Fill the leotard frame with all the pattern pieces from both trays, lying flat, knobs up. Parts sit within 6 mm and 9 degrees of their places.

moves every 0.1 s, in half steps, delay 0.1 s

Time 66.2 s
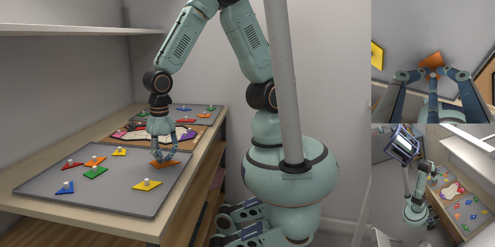C519 R479595439500600500545500589014t500485646i513508646m487508646e532467465

R500496500t500504500i496497500m504497500
R500488500t500501500i499499499m501499499
R500476500t500506497i491495495m509495495
R500464500t500512493i484491489m516491489
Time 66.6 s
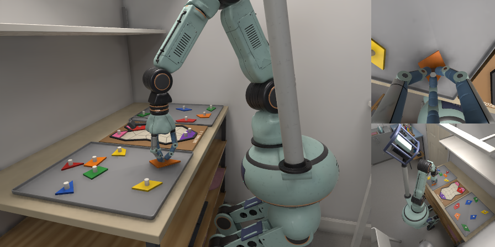C519 R479592439500600500545500589010t500487647i511506647m488507647e534466465

R500458500t500516491i480489487m520488487
R500462500
R500478500t500514492i482490488
R500492500
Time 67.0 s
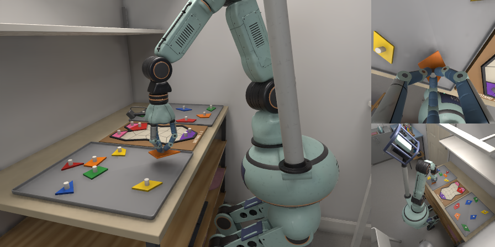C519 R479585439500600500545500589008t500488646i510506646m489507646e539464467

hold
hold
R496498518500486500500
R491496540500472500500
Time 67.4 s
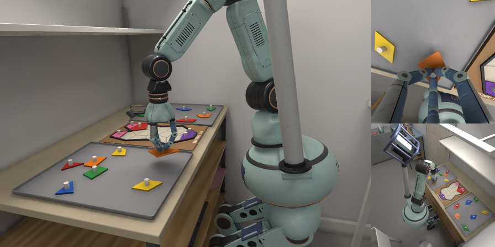C519 R479584440500600500541500591008t500488646i510506646m489507646e539464468

R487492561500458500500
R484492576502446499500
R480492587502440499500
R479492593502436499500
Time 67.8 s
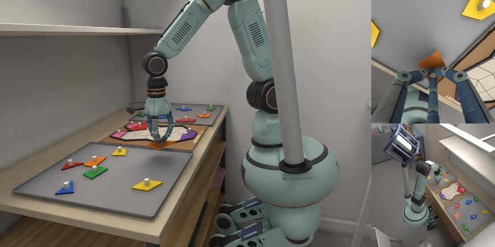C519 R475583457501600500504500600008t500488646i510506646m489507646e540463471

R479494593502434499500
R477496594503432500500
R478498596503434500500
R478498596502434499500
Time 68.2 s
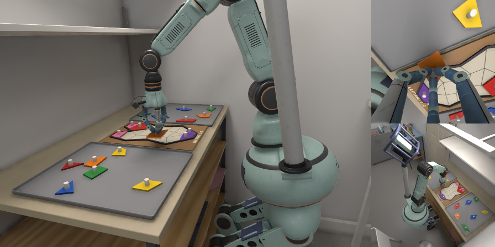C519 R471582477501600500456500590008t500488646i510506646m489507646e539464474

R479500593502434499500
R478502591502434499500
R478506591502434499500
R479506593502434499500
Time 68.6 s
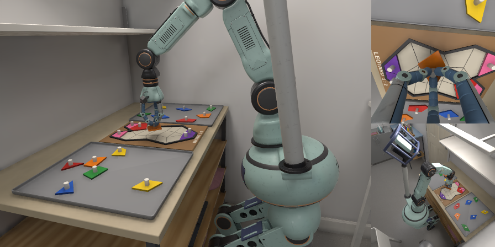C519 R466582498502600500418502557008t500488646i510506646m489507646e533467480

R479506593502434499500
R479508590502436499500
R482512578502446499500
R486516560500458500500
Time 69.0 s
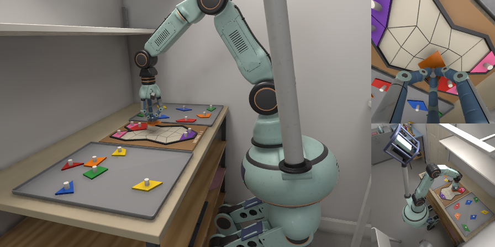C519 R462584517503600501401503515008t500488646i510506646m489507646e526472487

R491524537501474502500
R495530519503486500500
R499522506502494499500
R500512500
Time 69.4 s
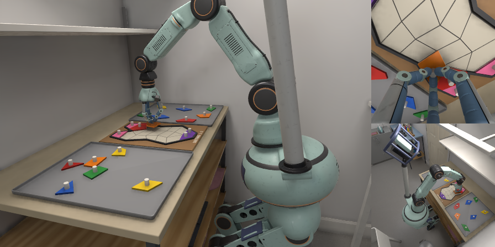C519 R461589523503600501400503501008t500488646i510506646m489507646e522475490

R500504500
hold
hold
Ri481491488m518488487
hold
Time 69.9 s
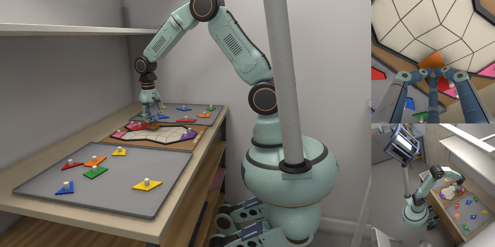C519 R461590523503600502400503502008t500488646i510506646m489507646e522476490

hold
R503506500498500501500
R504512499
R503512500
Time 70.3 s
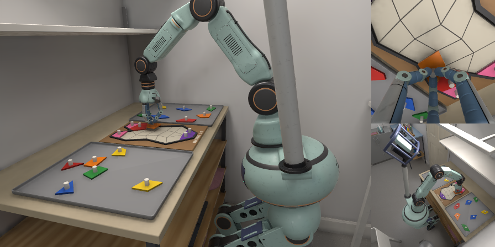C519 R461591523502600501400502501008t500488646i510506646m489506646e522476490

R500510500
R498506507
R494502512
R495502509
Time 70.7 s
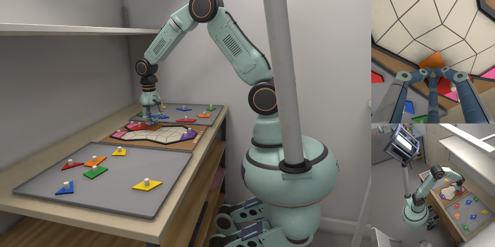C519 R461593524503600501400503502008t500488646i510506646m489506646e521477491

R498502504t500511494i486493492m514491491
Rt500504498i495498497m505497497
R500498500t500499500i501500500m499500500
R498496501t500497500i503502500m498501500
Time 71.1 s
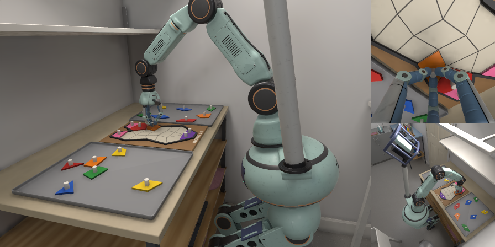C519 R460593525502600501400502502010t500487646i511507646m488507646e520477491

R500492500t500495500i504502500m496502500
R500478500t500492500i507504500m494504500
R502464499m495503500
R500464500
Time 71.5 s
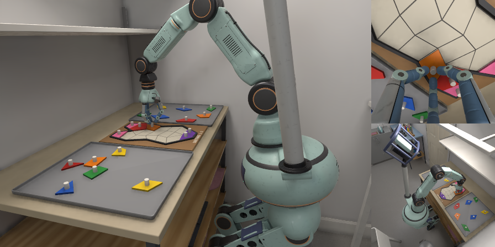C519 R460588525502600501400502502024t500480646i517510646m483510646e522475490

R500474500
R500486500
hold
hold
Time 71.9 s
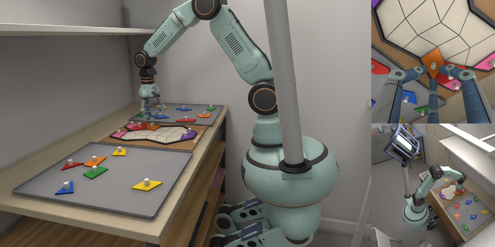C519 R460584525502600501400502502027t500478646i519511646m482511646e524474490

hold
R502498522
R503496543
R505496565500500503500
R507498583
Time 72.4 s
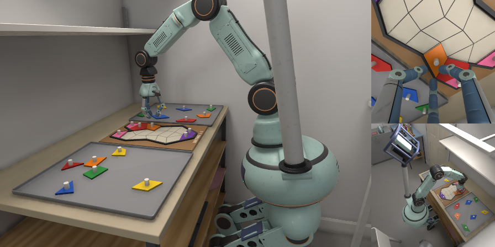C519 R461584531502600501400502501027t500478646i519511646m482511646e523475493

R510500597
R509502602
R507508603501500502500
R508510598
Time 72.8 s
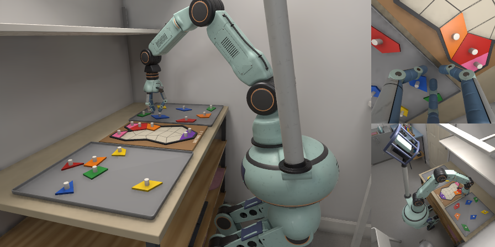C519 R463584552501600500400501502027t500478646i519511646m482511646e521482504

R507510581
R507510563501500502500
R504508540
R502504522500500500500
